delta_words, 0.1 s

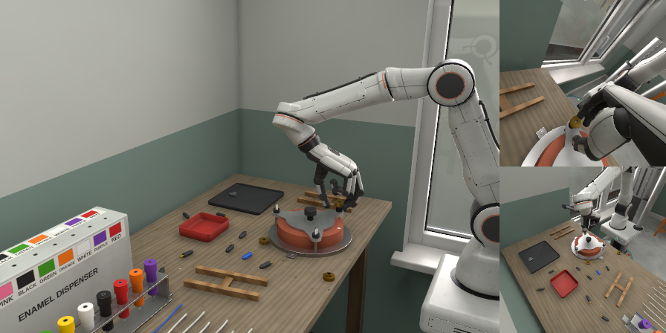R 246 558 1278, 1 100 0, 99 -1 -12, 34, tips 20 41 176, 34 99 179, 9 93 177, -14 57 94, -30 55 84. Base. Camera 648, 0 33 95, 100 1 0

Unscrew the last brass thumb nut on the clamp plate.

R right 4 down 1 away 39 tipaway 0 close 2t501500500i500494499m500500500r500500500l500500500 B500500500
